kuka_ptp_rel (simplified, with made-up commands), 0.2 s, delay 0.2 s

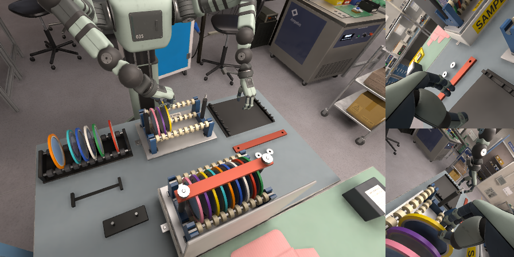R joints 130 19 30 90 -8 -42 -76, 514 -51 182, -3 6 -100, 5 100 6, 3, tips 13 31 104, 20 46 106, 6 47 105, -8 35 50. L joints 132 47 31 106 35 10 -38, 552 297 117, 0 -1 -100, -100 0 0, 41, tips 12 -13 104, 20 -66 105, 5 -66 105, -8 -34 55. Torso joints 765. Base. Camera 1041 -228 734, -55 32 -77, 41 91 9

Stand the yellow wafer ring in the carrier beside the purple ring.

R: PTP_REL {A1 -0.78, A2 -0.19, A3 -0.23, A4 -0.08, A5 -0.23, A6 0.63, A7 -0.39}
R: GRIP(0.0)
L: GRIP(41.5)
